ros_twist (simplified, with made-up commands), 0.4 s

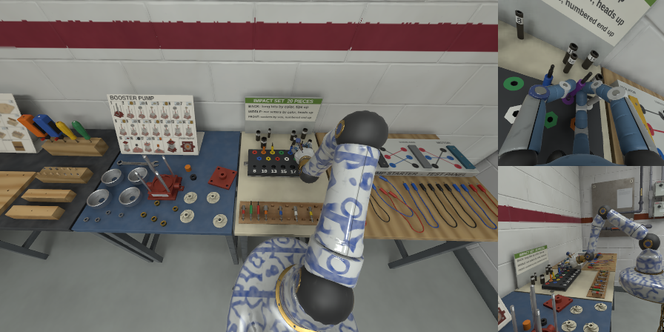R 674 -95 78, 93 -12 -35, -13 -99 0, 7, tips 0 -17 147, 8 6 145, -6 5 145. Base. Camera 16 153 728, 63 2 -78, 3 -100 0

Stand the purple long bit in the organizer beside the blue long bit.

twist: {linear: {x: 0.000, y: 0.000, z: -0.034}, angular: {x: 0.00, y: 0.00, z: 0.00}}
gripper: {position: 0.000}
thumb: {thumb_x: 0.000, thumb_y: 0.000, thumb_z: 0.000}
index: {index_x: 0.001, index_y: 0.004, index_z: 0.001}
middle: {middle_x: 0.000, middle_y: 0.006, middle_z: 0.002}
cmd_vel: {linear: {x: 0.000, y: 0.000}, angular: {z: 0.000}}
